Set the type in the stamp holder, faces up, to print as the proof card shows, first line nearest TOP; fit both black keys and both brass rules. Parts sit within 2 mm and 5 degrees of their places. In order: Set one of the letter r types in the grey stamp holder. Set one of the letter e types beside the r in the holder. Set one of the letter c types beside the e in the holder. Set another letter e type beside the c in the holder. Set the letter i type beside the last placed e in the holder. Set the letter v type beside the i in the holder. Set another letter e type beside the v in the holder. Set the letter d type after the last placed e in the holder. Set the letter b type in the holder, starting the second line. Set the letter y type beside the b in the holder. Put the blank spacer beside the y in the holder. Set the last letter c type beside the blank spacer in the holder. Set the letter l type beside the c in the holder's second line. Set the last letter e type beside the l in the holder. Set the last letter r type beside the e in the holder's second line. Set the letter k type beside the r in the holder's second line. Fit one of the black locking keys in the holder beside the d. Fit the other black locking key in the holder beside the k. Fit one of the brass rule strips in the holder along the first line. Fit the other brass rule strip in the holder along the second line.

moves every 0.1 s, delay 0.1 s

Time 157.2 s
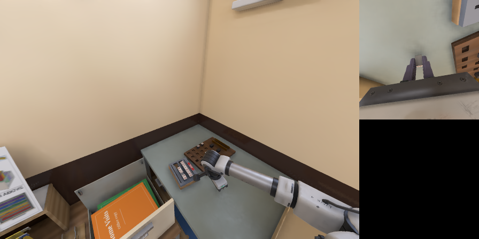C529 R550650342536592514465500594017e593578274

R505503498506502482500
R502502499506502482500
R501502499505501485500e488490526
R500501500503501490500e488484522
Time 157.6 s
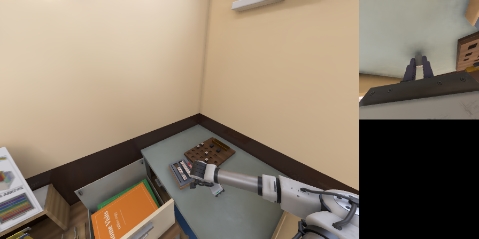C529 R552651342557580520467500594017e589576282

R500500500502501495500
hold
hold
hold
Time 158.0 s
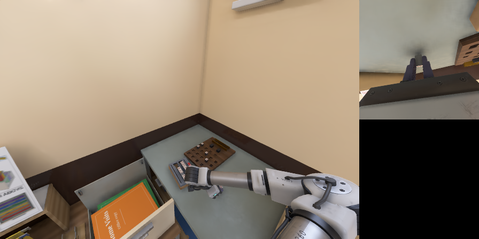C529 R552651342564573522468500595017e586572288

R500502500
R500504500
R500505500
R500505500
